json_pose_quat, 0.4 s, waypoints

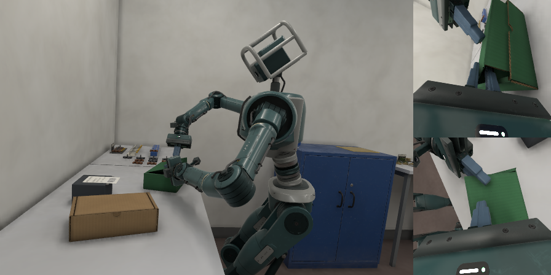R 432 17 121, -2 58 -81, 100 4 0, 0. L 442 84 93, 61 -77 -18, -28 -1 -96, 15. Base. Camera 89 1140 379, 18 -98 -12, -98 -19 8
{"right": {"position": [0.432, 0.017, 0.121], "rotation": [0.220, -0.659, -0.688, -0.211], "gripper": 0.000}, "left": {"position": [0.442, 0.084, 0.093], "rotation": [0.141, -0.333, 0.690, -0.627], "gripper": 0.015}, "base": [0.000, 0.000, 0.000]}

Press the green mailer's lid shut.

{"right": {"position": [0.432, 0.017, 0.120], "rotation": [0.219, -0.659, -0.688, -0.211]}, "left": {"position": [0.444, 0.080, 0.093], "rotation": [0.092, -0.350, 0.775, -0.519], "gripper": 0.035}}
